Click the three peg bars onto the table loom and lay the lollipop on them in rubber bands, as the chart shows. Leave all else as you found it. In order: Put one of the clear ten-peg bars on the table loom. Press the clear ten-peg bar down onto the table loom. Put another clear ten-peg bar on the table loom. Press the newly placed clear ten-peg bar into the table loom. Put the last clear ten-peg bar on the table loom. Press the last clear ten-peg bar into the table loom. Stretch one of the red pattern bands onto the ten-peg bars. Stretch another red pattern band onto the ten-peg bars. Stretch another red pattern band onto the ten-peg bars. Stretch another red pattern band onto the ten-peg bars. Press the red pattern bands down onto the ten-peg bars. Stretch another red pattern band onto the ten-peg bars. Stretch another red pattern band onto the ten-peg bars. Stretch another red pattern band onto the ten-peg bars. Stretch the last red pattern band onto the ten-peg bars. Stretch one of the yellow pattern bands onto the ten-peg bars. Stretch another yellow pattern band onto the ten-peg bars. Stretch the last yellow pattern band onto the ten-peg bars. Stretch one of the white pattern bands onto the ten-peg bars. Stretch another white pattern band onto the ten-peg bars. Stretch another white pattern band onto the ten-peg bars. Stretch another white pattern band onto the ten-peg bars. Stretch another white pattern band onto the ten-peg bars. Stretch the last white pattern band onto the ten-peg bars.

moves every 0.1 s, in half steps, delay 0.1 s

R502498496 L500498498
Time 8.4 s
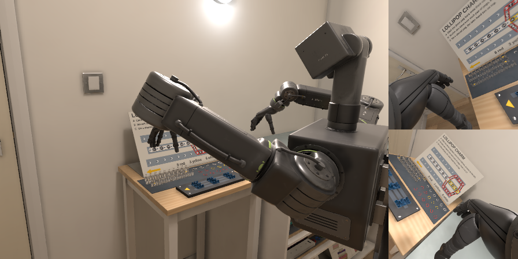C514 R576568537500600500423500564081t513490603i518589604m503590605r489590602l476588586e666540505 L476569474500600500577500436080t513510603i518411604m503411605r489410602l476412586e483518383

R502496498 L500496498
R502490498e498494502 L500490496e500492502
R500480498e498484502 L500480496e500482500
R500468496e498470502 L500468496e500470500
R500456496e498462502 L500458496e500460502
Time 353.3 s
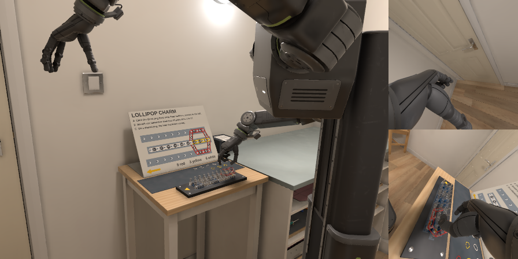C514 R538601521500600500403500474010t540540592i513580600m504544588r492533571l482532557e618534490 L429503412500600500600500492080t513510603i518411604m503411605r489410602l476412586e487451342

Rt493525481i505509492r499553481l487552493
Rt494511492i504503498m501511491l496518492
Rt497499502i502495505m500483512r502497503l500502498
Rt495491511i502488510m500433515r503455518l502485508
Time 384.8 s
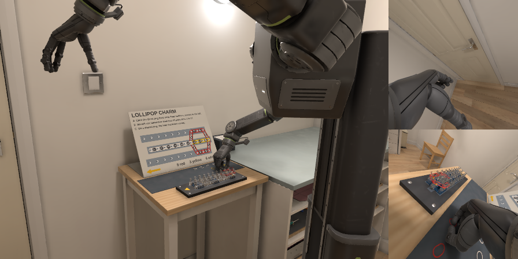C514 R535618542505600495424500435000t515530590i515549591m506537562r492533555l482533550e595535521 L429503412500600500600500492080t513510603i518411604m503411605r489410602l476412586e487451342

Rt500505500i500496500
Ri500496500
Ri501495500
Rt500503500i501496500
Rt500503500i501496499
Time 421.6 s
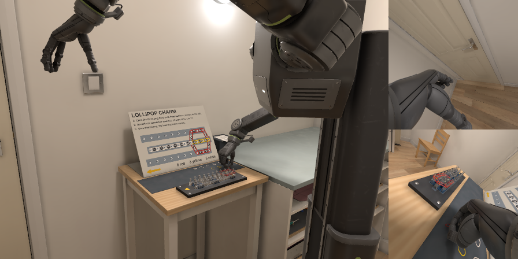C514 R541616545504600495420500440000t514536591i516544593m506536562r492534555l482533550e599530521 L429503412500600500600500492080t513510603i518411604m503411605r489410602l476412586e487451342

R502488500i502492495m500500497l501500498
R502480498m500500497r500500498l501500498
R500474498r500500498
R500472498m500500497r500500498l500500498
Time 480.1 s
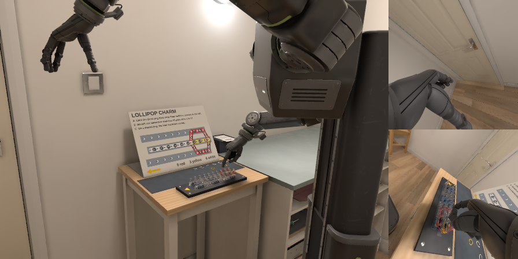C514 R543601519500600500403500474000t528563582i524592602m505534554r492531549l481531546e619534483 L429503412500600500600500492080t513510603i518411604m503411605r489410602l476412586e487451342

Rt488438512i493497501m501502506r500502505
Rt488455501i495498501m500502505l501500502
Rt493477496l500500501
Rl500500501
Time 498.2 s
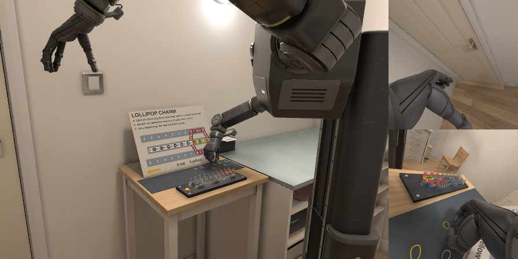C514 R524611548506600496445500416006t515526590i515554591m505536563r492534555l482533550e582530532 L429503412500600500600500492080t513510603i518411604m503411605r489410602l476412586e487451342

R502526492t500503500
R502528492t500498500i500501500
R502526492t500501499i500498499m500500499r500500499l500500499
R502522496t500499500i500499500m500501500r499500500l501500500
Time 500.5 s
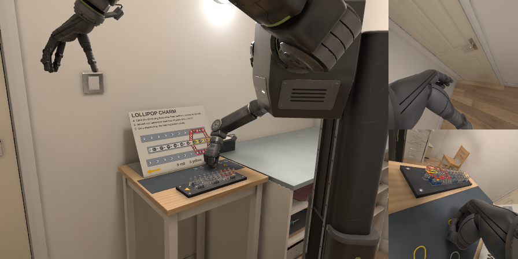C514 R525617547506600496445500416000t515535591i516543592m505536560r492534553l482533548e579533531 L429503412500600500600500492080t513510603i518411604m503411605r489410602l476412586e487451342

R496484488r500500498
R494486488m500500497r500500498l500500498
R494488486m500500497r500500498
R494492486r500500498l501501498
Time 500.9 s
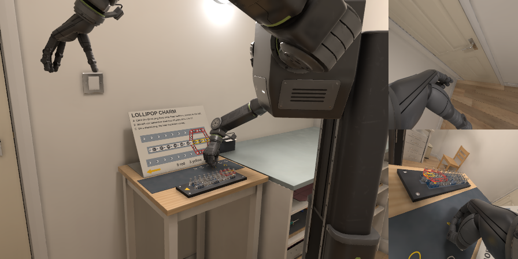C514 R524615546506600496445500416000t515535591i516543592m506537557r492534551l482533546e581532531 L429503412500600500600500492080t513510603i518411604m503411605r489410602l476412586e487451342

R496498488r500501498
R498504492m500501499l500501499
hold
Rr499501499l500501499
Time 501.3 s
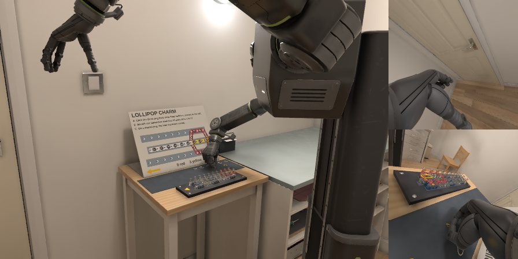C514 R523615544506600496445500416000t515535591i516543592m506537555r492534549l483534545e581531531 L429503412500600500600500492080t513510603i518411604m503411605r489410602l476412586e487451342

R502500498l500501499
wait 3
Rm500500501l500500501
Rt500501499i500500499m500500502r500499502l500500502
Rt500498500i500503500m500499506r500499505l501498504
Rt500497500i500504500m500499504r500499504l500499503
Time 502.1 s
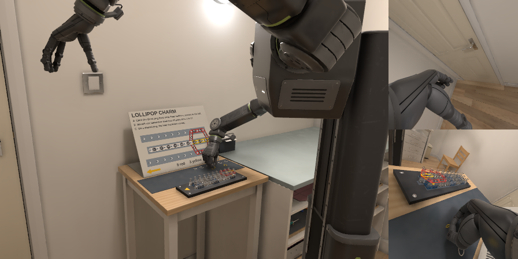C514 R523615544506600496445500416000t515535590i516544592m506537556r491535549l482535545e581532531 L429503412500600500600500492080t513510603i518411604m503411605r489410602l476412586e487451342

Rm500500502
Rm500500504r500500502l500500501
Rl500500501
hold
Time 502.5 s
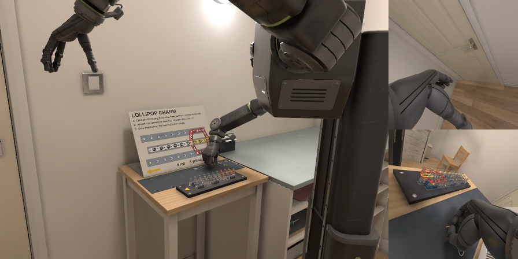C514 R523615544506600496445500416000t515532591i516547592m506537561r491534553l482533548e581532531 L429503412500600500600500492080t513510603i518411604m503411605r489410602l476412586e487451342

Rr500500502l500500501
hold
Rl501500501
hold
Rt500503500i500497500l501499501
Rt500505500i500495500
hold
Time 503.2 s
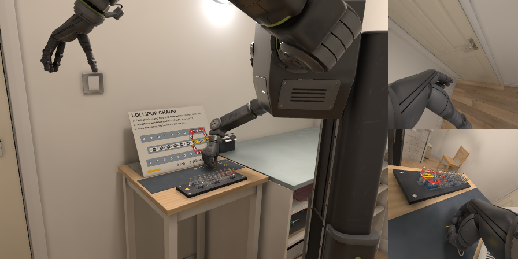C514 R523615544506600496445500416000t515533591i516546592m506536563r491534556l482533550e581532531 L429503412500600500600500492080t513510603i518411604m503411605r489410602l476412586e487451342

Rt500504500i501495499
Rt500505499i501495498
Rt500506499i501494498
Rt500503498i500497498
Rt501506496i501493496m500500498r500500498l500501499
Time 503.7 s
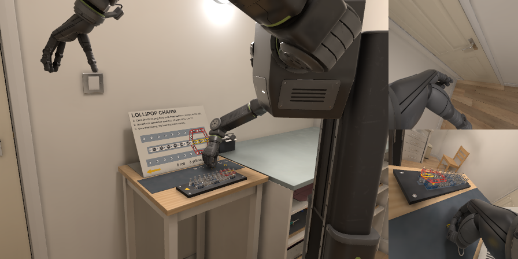C514 R523615544506600496445500416000t514535592i516544593m506536563r491534556l482533550e581532531 L429503412500600500600500492080t513510603i518411604m503411605r489410602l476412586e487451342

Rt501508495i502492494m500500497l501500498
R502496498r500500497
R502492498m500500497l501500498
R500484498m500500497r500500498l500500498
R500478498r500500498l500500498
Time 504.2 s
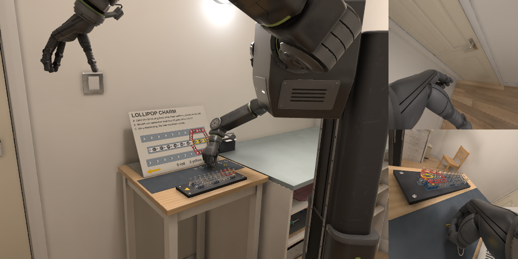C514 R523615544506600496445500416000t514535592i516544593m506537559r492534553l483533548e581532531 L429503412500600500600500492080t513510603i518411604m503411605r489410602l476412586e487451342

R500472498m500500497r500500498l500500498
R502470498r500500498
R502474498m500500497r500500498l500501498
R502482498r500500498
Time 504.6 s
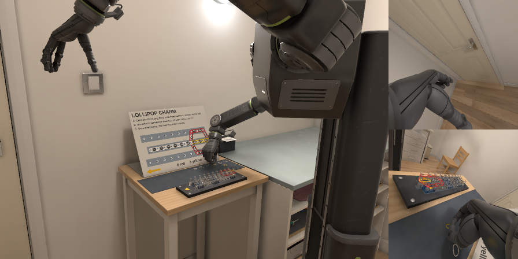C514 R523611544506600496445500416000t514535592i516544593m506537556r492533551l482533545e583529532 L429503412500600500600500492080t513510603i518411604m503411605r489410602l476412586e487451342

Rm500500498r500501498l500501498
R502494498m500501498
Rr500501499l500501499
Rr500501499
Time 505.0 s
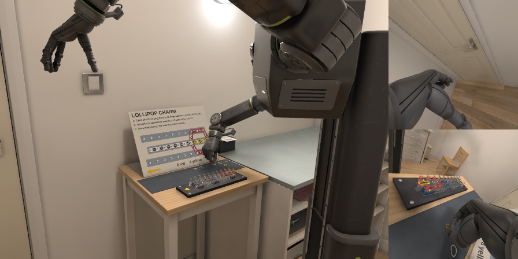C514 R523609544506600496445500416000t514535592i516544593m506537553r492534548l482534543e584528532 L429503412500600500600500492080t513510603i518411604m503411605r489410602l476412586e487451342

hold
Rr500501499
hold
Rr500501499
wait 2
R504490492500504500500
R506480484500508500500
R508466472502512502500
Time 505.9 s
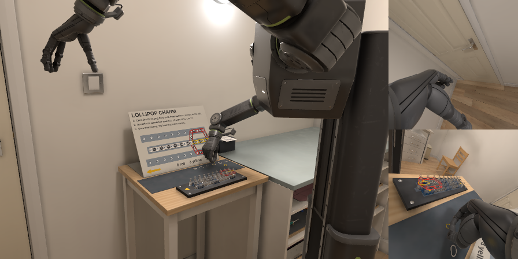C514 R523609544506600496445500416000t514535592i516544593m506538553r492536547l482535543e584528532 L429503412500600500600500492080t513510603i518411604m503411605r489410602l476412586e487451342

R511458462502516502500e550468495
R513460452502518502500
R517470444502520502500
R519484432502522504500
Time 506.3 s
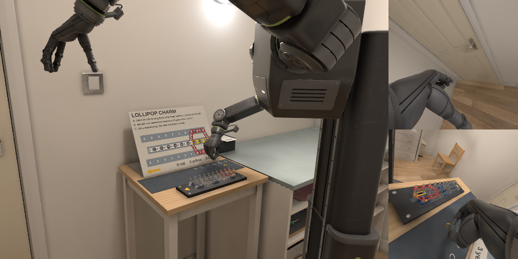C514 R524603539505600497438501421000t514535592i516544593m506538553r492536547l482535543e592523532 L429503412500600500600500492080t513510603i518411604m503411605r489410602l476412586e487451342

R523492420502526504500e569514441
R525498410502528504500e575534417
R525498408502528504500e572546397
R523500416502526504500e560544399
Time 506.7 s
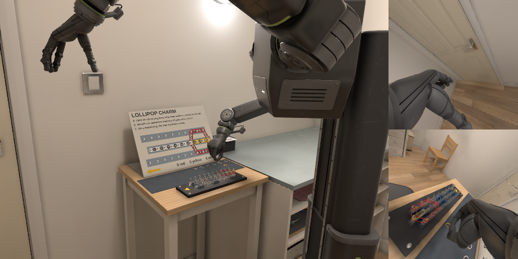C514 R527601528503600498429501429000t514535592i516544593m506538553r492536547l482535543e603524523 L429503412500600500600500492080t513510603i518411604m503411605r489410602l476412586e487451342

R519500430502522504500e547530415
R515506448502516504500
R511512462502512502500
R508520478
